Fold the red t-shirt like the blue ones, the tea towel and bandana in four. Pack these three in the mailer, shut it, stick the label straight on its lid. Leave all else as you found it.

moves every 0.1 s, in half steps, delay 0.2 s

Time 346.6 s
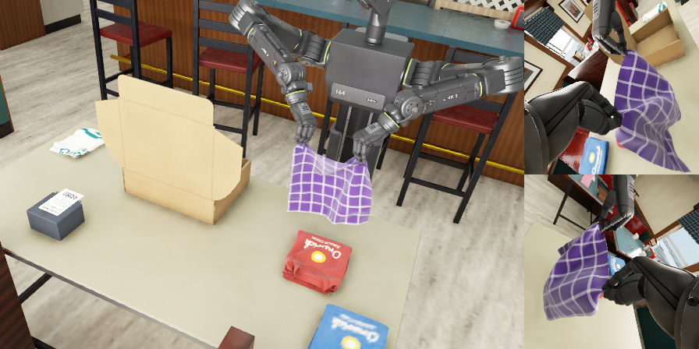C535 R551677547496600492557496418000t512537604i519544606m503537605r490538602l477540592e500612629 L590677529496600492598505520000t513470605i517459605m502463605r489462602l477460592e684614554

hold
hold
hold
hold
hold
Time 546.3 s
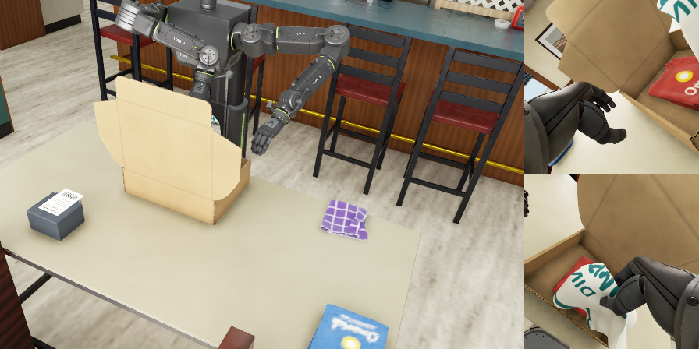C535 R468693603505599513465514407001t513523604i517537604m505536604r490538602l477540592e403625640 L519708579484597480561526575040t513487604i517434606m504434605r489434602l477432592e581635655

R499508503
R500516504
R502526504e503530492
R502534504500502500500e502542490
R502540504e504544489
R502542504e504542491
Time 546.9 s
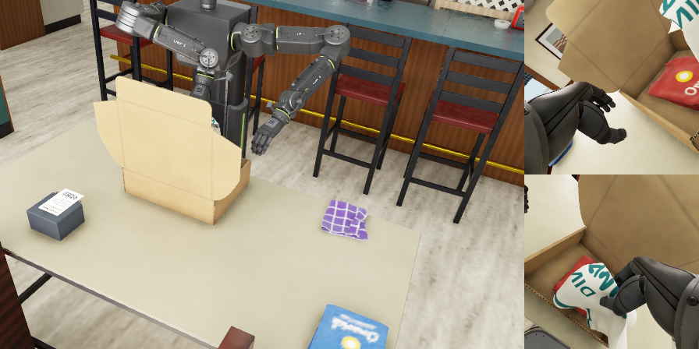C535 R468696603505599513465514407001t513523604i517537604m505536604r490538602l477540592e403626640 L519708579484597479561526575040t513487604i517434606m504434605r489434602l477432592e581635655

R502544504499502498500e503542492
R499544498e501544493
R496542493502502499500e504542494
R490538485e495546496
R489534479504500498500e494548496
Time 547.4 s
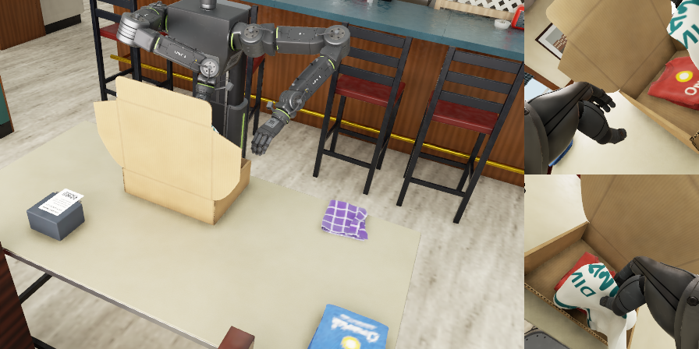C535 R468705603505599513464514408001t513523604i517537604m505536604r490538602l477540592e403635638 L519708579484597479561526575040t513487604i517434606m504434605r489434602l477432592e581635655

R485530474e492544497
R485528470504500498500e492548497
R483528471e496546500
R484530468504502498500e494546501
R483530471504502498500e495546503
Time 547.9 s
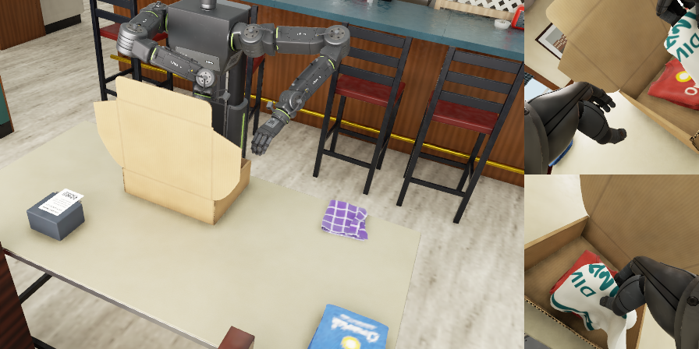C535 R466711598506599516464517408001t513523604i517537604m505536604r490538602l477540592e402644637 L519708579484597479561526575040t513487604i517434606m504434605r489434602l477432592e581635655

R485530470504502498500e497546504
R485528470504502498500e504542503
R485528470504502498500
R485526471
R486522476
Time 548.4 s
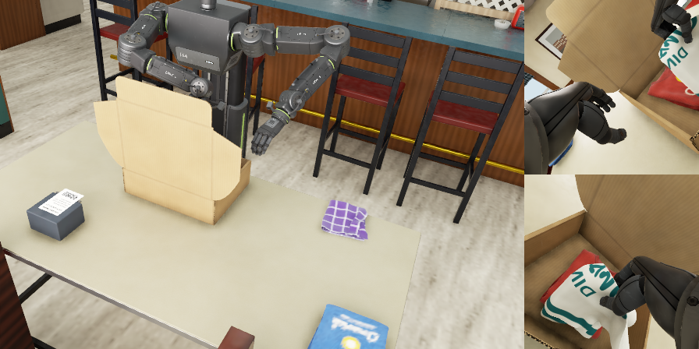C535 R463718590507598519463521410001t513523604i517537604m505536604r490538602l477540592e401654638 L519708579484597479561526575040t513487604i517434606m504434605r489434602l477432592e581635656

R488516481502500499500
R492510488
R495504494
hold
hold
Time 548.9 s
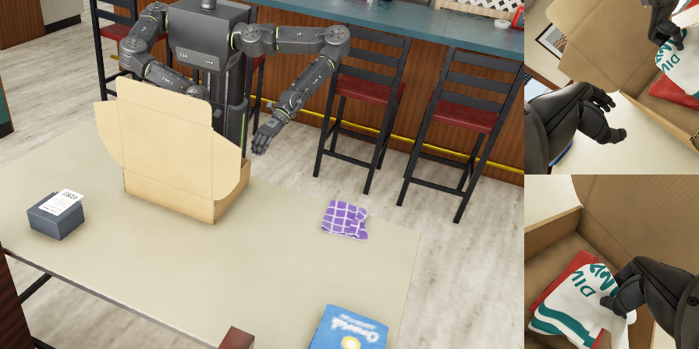C535 R461722586508597521463522410001t513523604i517537604m505536604r490538602l477540592e402657638 L519708579484597479561526575040t513487604i517434606m504434605r489434602l477432592e581635655

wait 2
Re502500499 L497504504e500512500
L497512504e499522498
R499496503e499510498 L497522504e500530500
Re497516499 L499532503e499536498
R499496503e496520497 L499540503e499542498
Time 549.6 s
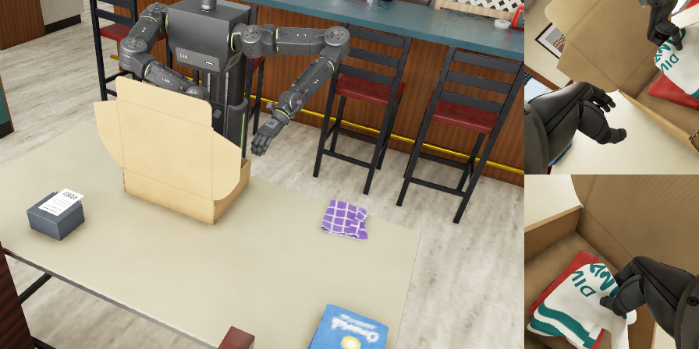C535 R461722586508598521463522410001t513523604i517537604m505536604r490538602l477540592e402657638 L519710579484597480561526575040t513487604i517434606m504434605r489434602l477432592e581637656

Re496522497 L499546503e501546497
Re497522499 L497546504e499548498
R499498503e499516498 L497544504e501546497
Re499512498 L497540504e499542498
L499530503e498536496
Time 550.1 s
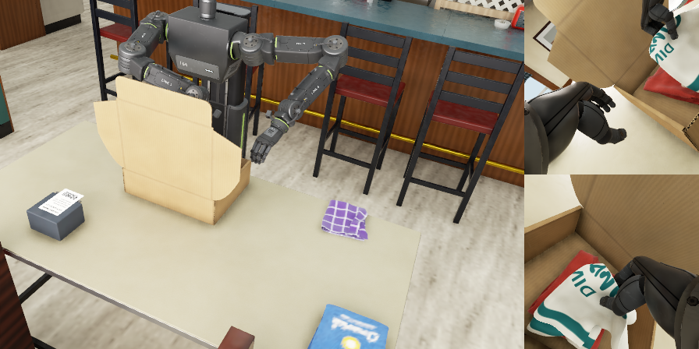C535 R461722586508598520463522410001t513523604i517537604m505536604r490538602l477540592e401661638 L519719579484597479561526575040t513487604i517434606m504434605r489434602l477432592e581646656

R499500503 L499520503e498526496
Le498512496
hold
hold
hold
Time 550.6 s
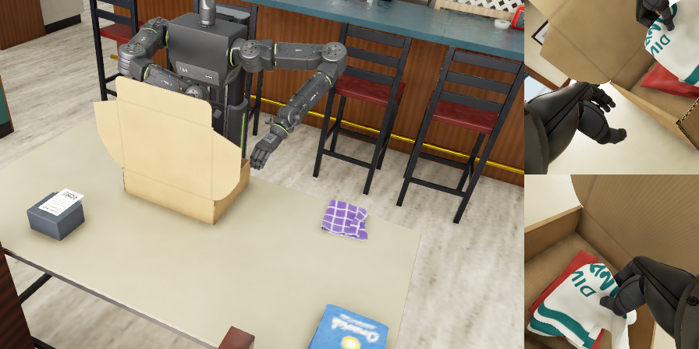C535 R461722586508598521463522410001t513523604i517537604m505536604r490538602l477540592e401662637 L519723579484597479561526575040t513487604i517434606m504434605r489434602l477432592e581651656

hold
R498502501
R496504497502502499500
R494510492
R490514485503502496500
R489520479504502495500
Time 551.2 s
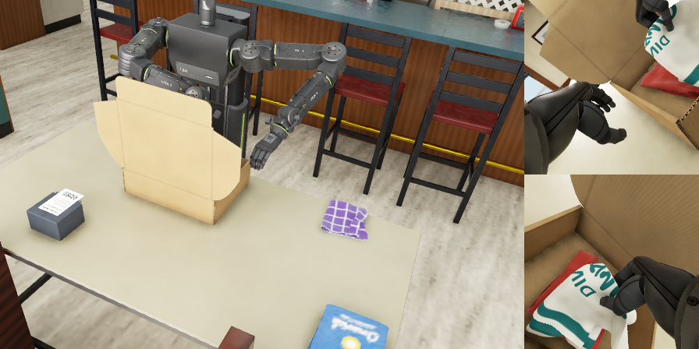C535 R461722586508597521462523410001t513523604i517537604m505536604r490538602l477540592e401663637 L519723579484597479561526575040t513487604i517434606m504434605r489434602l477432592e581651656

R486524473
R485528471505502497500
R485530471505502497500
R485530471505502497500
R486528473505502497500
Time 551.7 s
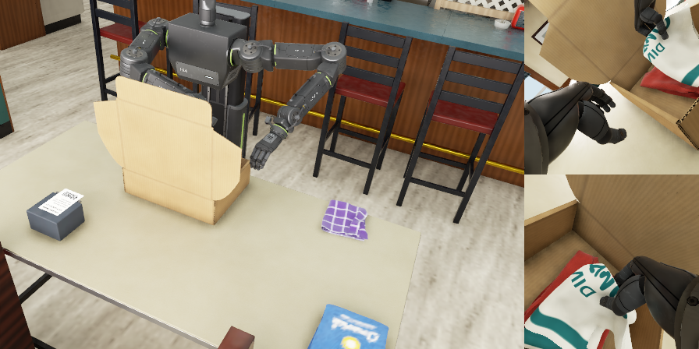C535 R459727581511596524462526411001t513523604i517537604m505536604r490538602l477540592e402666637 L519723579484597479561526575040t513487604i517434606m504434605r489434602l477432592e581651656

R486528473505500497500
R484528472
R485530474504500498500
R486530473503500496500
R485532474505502497500
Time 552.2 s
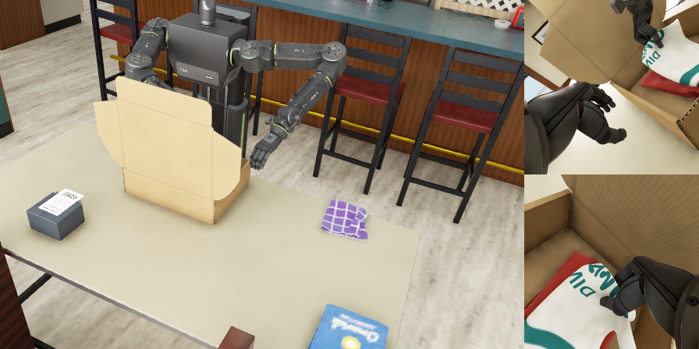C535 R456734574513595529462531413001t513523604i517537604m505536604r490538602l477540592e407672637 L519723579484597479561526575040t513487604i517434606m504434605r489434602l477432592e581651656

R487532475505500497500
R488530477505500497500
R490524480
R493518486
R492512493e527522509
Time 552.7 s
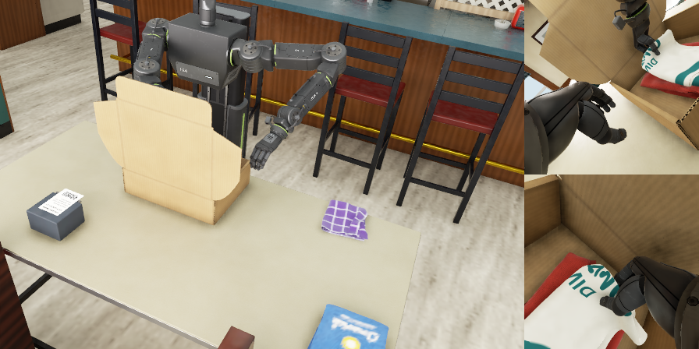C535 R454739569514594532462535414001t513523604i517537604m505536604r490538602l477540592e413675638 L519723579484597479561526575040t513487604i517434606m504434605r489434602l477432592e581651656

R493506499500500500500e517520507
hold
hold
hold
hold
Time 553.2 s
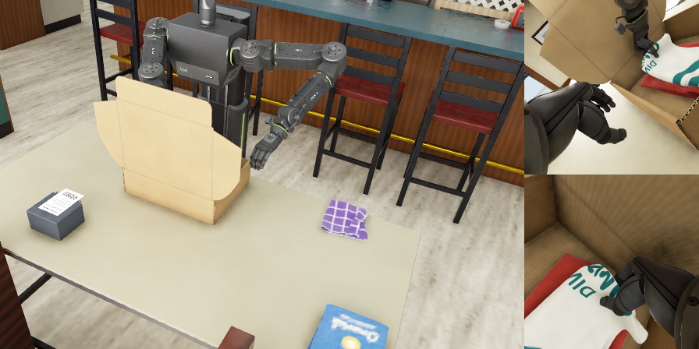C535 R453742567515593533463536415001t513523604i517537604m505536604r490538602l477540592e418679639 L519723579484597479561526575040t513487604i517434606m504434605r489434602l477432592e581651656

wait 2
R499498503498500501500t502520494i499492496m499497498r499503501l499502501
R501498502496500502500t501506499i501510502m498513502r498514502l496513503
R502498504495500503500t500487501i501532503m499533503r499529502l498526502
R501496506494500501500t500480501i500534502m499535502r500532500l501531498
R499496507494500501500t499477501i499526500m501524499r501523498l503524497
R498496505494500501500t499488500i499514498m501513498r501511498l503512497
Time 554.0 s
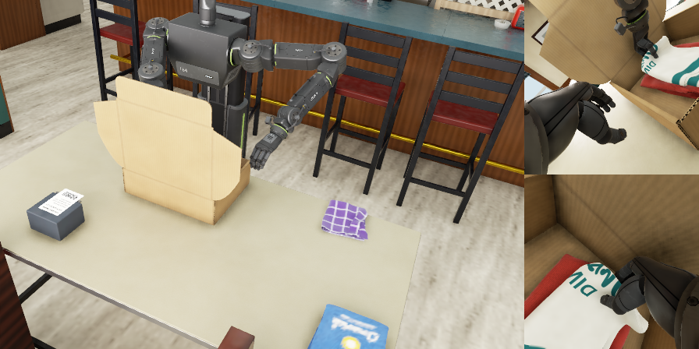C535 R453742567514594532462535414009t513525603i518546606m502548606r488551604l473552595e418679639 L519723579484597479561526575040t513487604i517434606m504434605r489434602l477432592e581651656

R500498504495500503500r501505499l501507498
R500498504495500503500t500499500
R500498504495500503500i500501500m500501500
R498496505495500503500
R498496505495500503500
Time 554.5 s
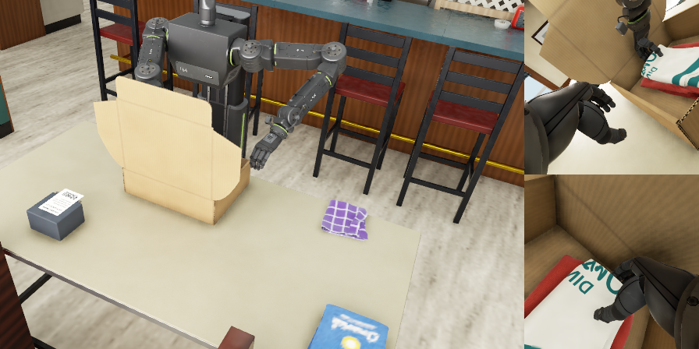C535 R453742567513595528462531413059t512504605i517575605m503575606r490575603l477575592e415680639 L519723579484597479561526575040t513487604i517434606m504434605r489434602l477432592e581651656

R499496507494500501500
R501498506494500501500
R501498506494500501500
R500498504495500503500
R500498504495500503500
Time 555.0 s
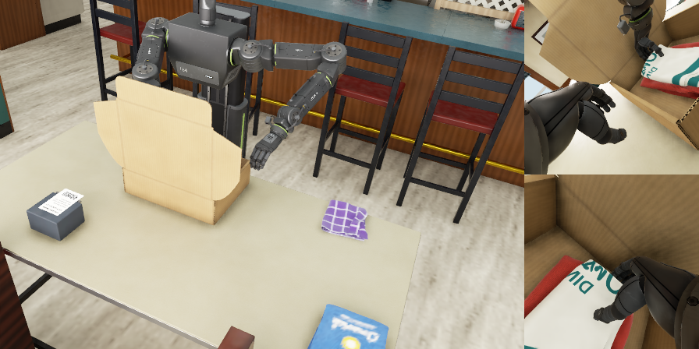C535 R453741568511596524461527412059t512504605i517575605m503575606r490575603l477576591e412680639 L519723579484597479561526575040t513487604i517434606m504434605r489434602l477432592e581651656

hold
hold
hold
hold
hold
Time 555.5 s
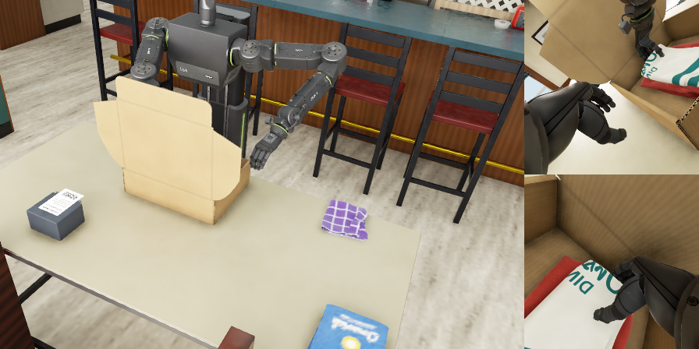C535 R453741568510597521461523411059t512504605i517575605m503575606r490575603l477576591e411680639 L519723579484597480561526575040t513487604i517434606m504434605r489434602l477432592e581651656

R496496502495500503500
R496496500489500505500
R496496497481500507500
R496498497476500510500
R496500497472500512500
R497498499471500513500e488516504
R498498501471500513500e488526508
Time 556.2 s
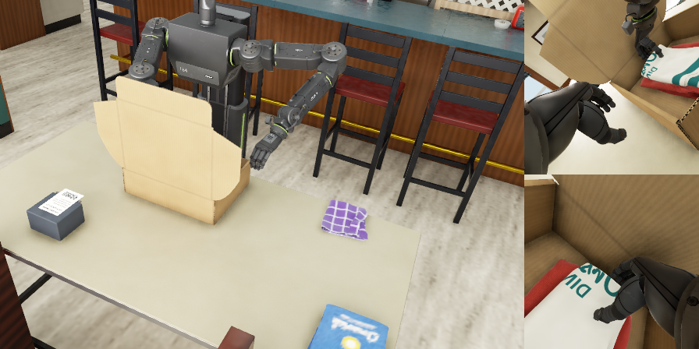C535 R453741567505599511460513409059t512504605i517575605m503575606r490575603l477576591e409680639 L519723579484597479561526575040t513487604i517434606m504434605r489434602l477432592e581651656

R499496503472500512500
R498486505478500509500e491518505
R499474507e490506503
R497464508e488496499
R496462506496500502500e490490498
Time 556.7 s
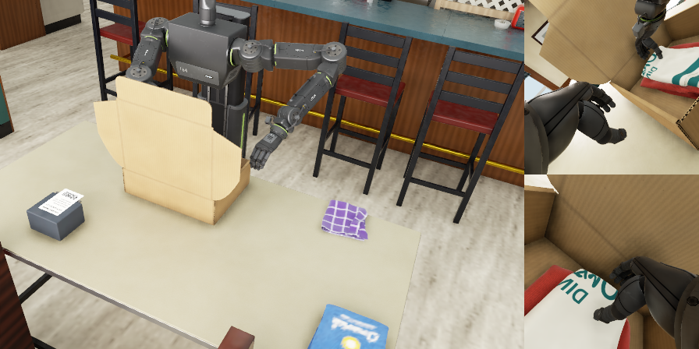C535 R452740566497600492460492409059t512504605i517575605m503575606r490575603l477576591e405683640 L519723579484597480561526575040t513487604i517434606m504434605r489434602l477432592e581651656

R496466506e492486497
R498472505
R498482505
hold
hold
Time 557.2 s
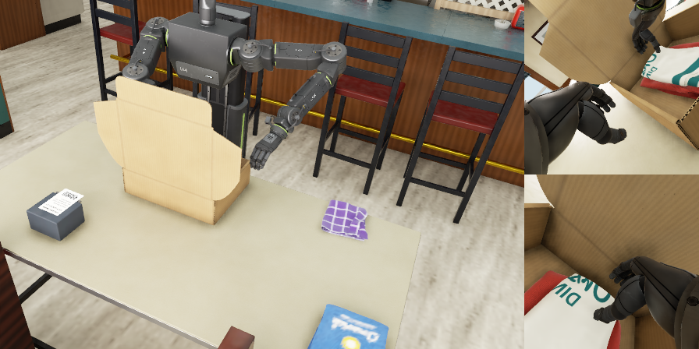C535 R452734567496599491460490409059t512504605i517575605m503575606r490575603l477576591e403682640 L519723579484597479561526575040t513487604i517434606m504434605r489434602l477432592e581651656

hold
R500488509
R499476516
R500454531502498499500e476454492
R499434546504494498500e463418490
R488418564505492497500e444384492
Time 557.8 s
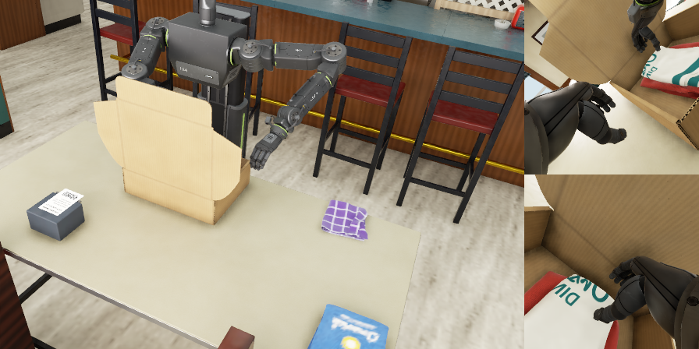C535 R452731568496599491460490409059t512504605i517575605m503575606r490575603l477576591e401679640 L519723579484597480561526575040t513487604i517434606m504434605r489434602l477432592e581651656

R470412578507490496500e430374504
R441426586508490498500e415370518
R415444588508490498500e405374535
R394464583508490498500e404378549
R383474580508492498500e398402561
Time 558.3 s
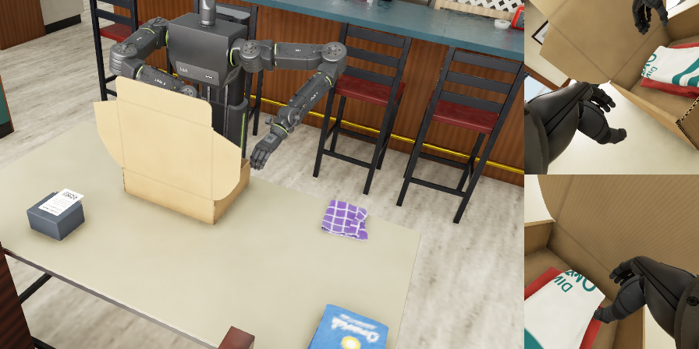C535 R449718579498600492465492407059t513504605i517575605m503575606r490575603l477576591e391661639 L519723579484597480561526575040t513487604i517434606m504434605r489434602l477432592e581651656

R379480575508492498500e403414570
R376484574508494498500e400438578
R375488572506494499500e398458586
R375492572506494499500
R374494571506492499500
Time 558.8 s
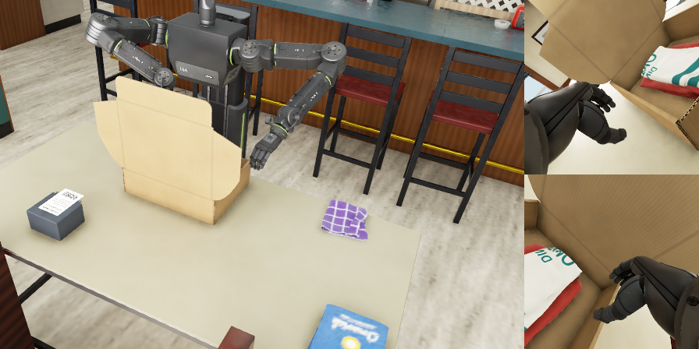C535 R424712595500600496471496404059t513504605i517575605m503575606r490575603l477576591e366640655 L519723579484597480561526575040t513487604i517434606m504434605r489434602l477432592e581650656

R375496572506492499500
R375498572
R376498574504494500500
R378500573
R378500573503494501500
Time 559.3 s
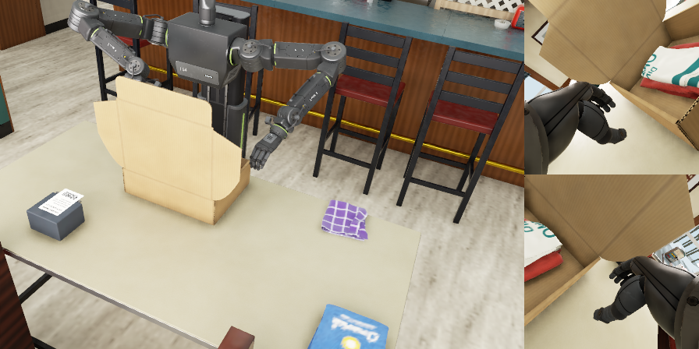C535 R402711608501600499475499403059t512504605i517575605m503575606r490575603l477576591e349639672 L519723579484597479561526575040t513487604i517434606m504434605r489434602l477432592e581650656

R378502573
R378500573500496500500e458552656
R380500572500496500500e470568657
R380500572500496500500
R377502572501496502500
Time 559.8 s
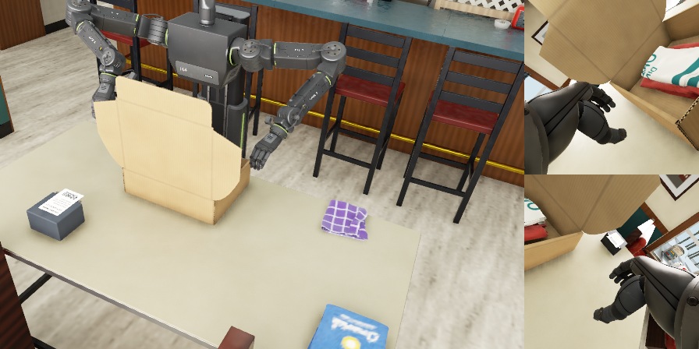C535 R378711622501600500479500402059t512504605i517575605m503575606r490575603l477576591e336646702 L519723579484597479561526575040t513487604i517434606m504434605r489434602l477432592e581650656

R377502572501496502500
R379500571501494502500
R381500570
R388500566500496500500
R399500558500496500500
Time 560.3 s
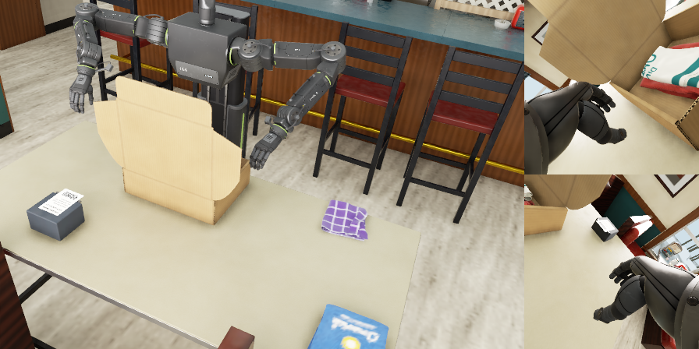C535 R353711636501600500482500402059t513504605i517575605m503575606r490575603l477576591e335659731 L519723579484597479561526575040t513487604i517434606m504434605r489434602l477432592e581651655

R423500546
R447500532 L501500502
R472500519
R487498509
hold
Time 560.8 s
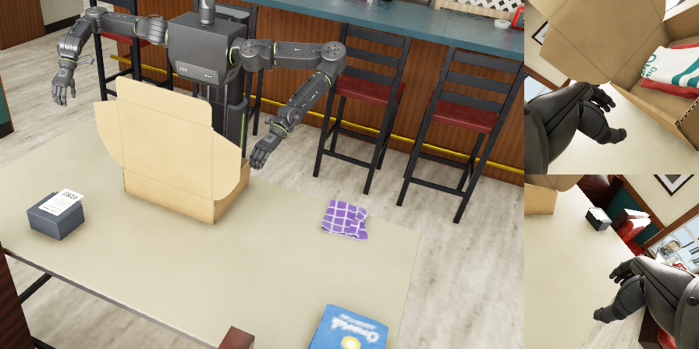C535 R335711646501600500484500401059t512504605i517575605m503575606r490575603l477576591e340665744 L519723579484597479561526575040t513487604i517434606m504434605r489434602l477432592e581651655

hold
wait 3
R503500501
R504500500
hold
hold
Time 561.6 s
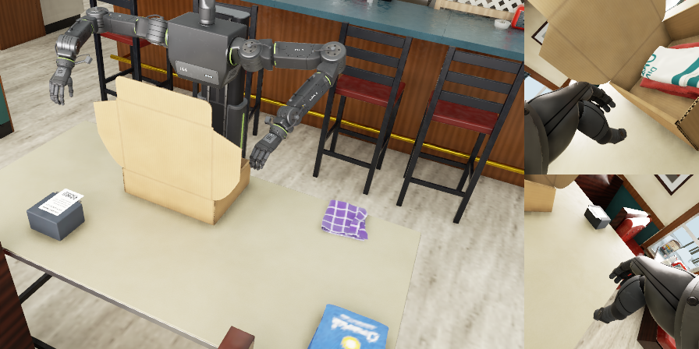C535 R333711647501600500484500401059t513504605i517575605m503575606r490575603l477576591e340665745 L519723579484597479561526575040t513487604i517434606m504434605r489434602l477432592e581651655

hold
hold
B500503500
B500511500
B500522500
B500534499
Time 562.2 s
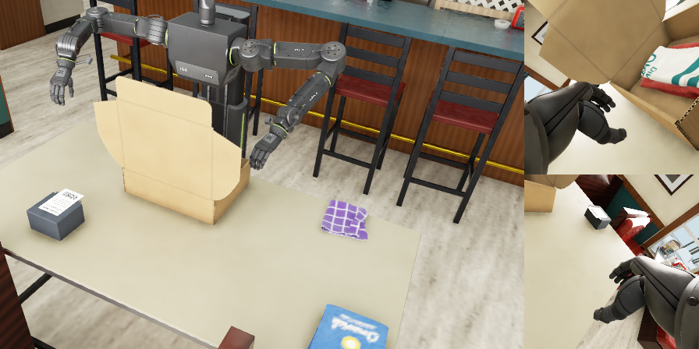C535 R334712647501600500484500401059t513504605i517575605m503575606r490575603l477576591e341665744 L519723579484597479561526575040t513487604i517434606m504434605r489434602l477432592e583651655

B500545499
B500555499
B500561500
B500565499
B500567499
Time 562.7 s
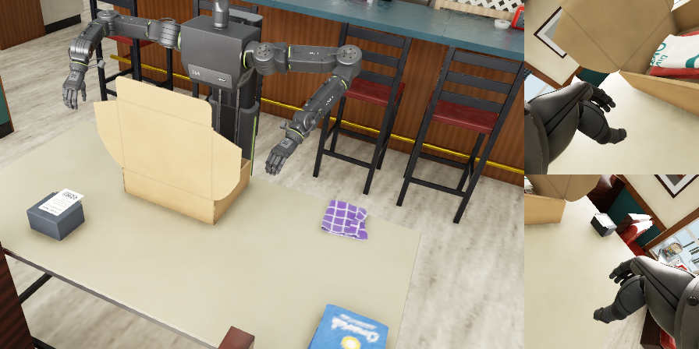C535 R350711640501600500484500401059t513504605i517575605m503575606r490575603l477576591e357665737 L535723571484597479561526575040t513487604i517434606m504434605r489434602l477432592e598651648

B500567499
B500564500
B500559500
B500552499
B500542499
